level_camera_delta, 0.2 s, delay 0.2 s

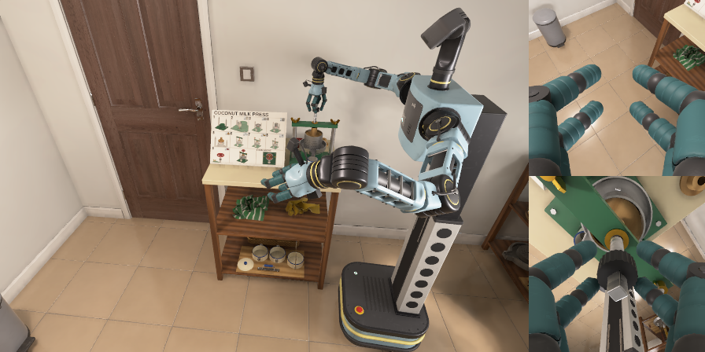R 266 597 1516, 1 100 0, 72 -1 69, 32, tips 19 -24 131, 19 24 131, -19 24 131, -19 -24 131. L 23 432 603, -62 56 55, 66 0 75, 25, tips 19 20 131, 19 -21 131, -19 -21 131, -19 20 131. Base. Camera 907, 0 56 83, 100 0 0

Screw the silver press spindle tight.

R500500500499381500485t500509499i500489499m500489499r500511499 L500500500500500500499t500500500i500500499m500499500r500500500 B500500500
